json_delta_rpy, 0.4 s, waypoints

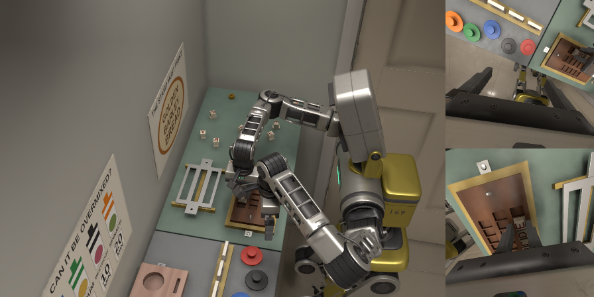R 410 -5 57, 0 0 -100, 99 -12 0, 26. L 325 229 242, 0 0 -100, 7 -100 0, 110. Base. Camera 345 1084 1382, 8 -70 -71, -99 -10 -2

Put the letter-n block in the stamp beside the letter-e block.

{"right": {"position": {"x": -62.7, "y": -125.1, "z": 15.8}, "rotation": {"roll": 0.2, "pitch": -0.2, "yaw": -25.2}, "grip": 0.32}, "left": {"position": {"x": -0.2, "y": 0.1, "z": -0.2}}}
